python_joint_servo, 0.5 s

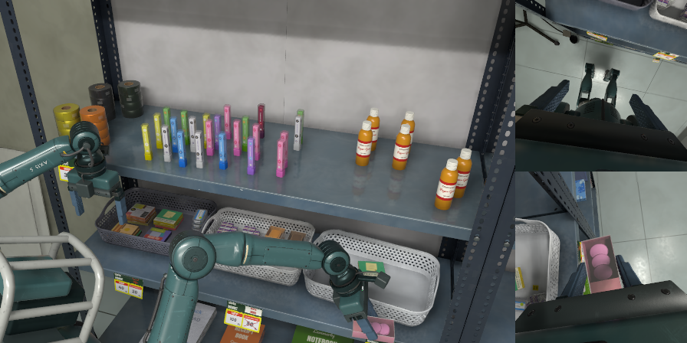R joints 149 1 121 88 13 48 29, 376 -613 1098, 5 -50 -87, -99 -11 0, 52. L joints 159 10 -119 66 -24 110 -130, 352 56 1273, 0 0 -100, 0 -100 0, 110. Torso joints 303. Camera -437 -603 1965, 82 27 -51, 31 -95 0
right.servo_j([2.592, 0.020, 2.113, 1.535, 0.219, 0.837, 0.499])
right.gripper.move(0.052)
left.servo_j([2.778, 0.169, -2.075, 1.160, -0.423, 1.912, -2.264])
left.gripper.move(0.110)
torso.move(0.303)

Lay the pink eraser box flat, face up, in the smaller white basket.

right.servo_j([2.598, 0.019, 2.109, 1.522, 0.215, 0.853, 0.499])
right.gripper.move(0.048)
left.servo_j([2.780, 0.158, -2.078, 1.130, -0.420, 1.931, -2.273])
torso.move(0.288)
